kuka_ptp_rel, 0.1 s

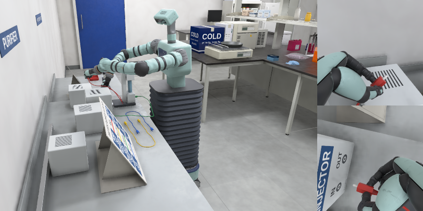R joints 65 47 -68 100 -143 69 -7, 553 -75 948, 59 70 -41, -9 -44 -89, 4, tips 13 25 91, 16 45 92, 5 38 53. L joints 81 40 -70 80 -135 41 -96, 641 -10 1071, 11 -71 -69, -99 -12 -2, 2, tips 14 -29 104, 14 -49 105, 6 -38 53. Torso joints 296. Base. Camera 713 1757 1582, -29 -87 -39, -95 32 1

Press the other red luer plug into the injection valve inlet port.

R: PTP_REL {A1 -0.56, A2 -2.99, A3 -0.76, A4 -3.01, A5 -2.97, A6 -1.73, A7 0.95}
R: GRIP(0.0)
L: PTP_REL {A1 0.33, A2 -1.99, A3 -0.96, A4 -2.07, A5 -0.60, A6 0.44, A7 -0.15}
L: GRIP(0.0)
